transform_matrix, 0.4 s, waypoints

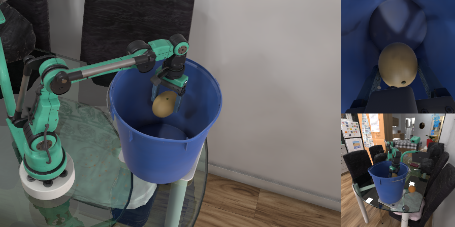R 324 -47 215, -18 -13 -97, 51 -86 2, 56. Camera -155 -771 1275, 35 51 -79, 88 -48 8
matrix: 0.840 0.513 -0.179 0.324 0.496 -0.858 -0.133 -0.047 -0.222 0.023 -0.975 0.215; gripper: 0.056

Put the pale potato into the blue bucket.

matrix: 0.881 0.440 -0.174 0.347 0.430 -0.898 -0.095 -0.085 -0.199 0.009 -0.980 0.110; gripper: 0.046
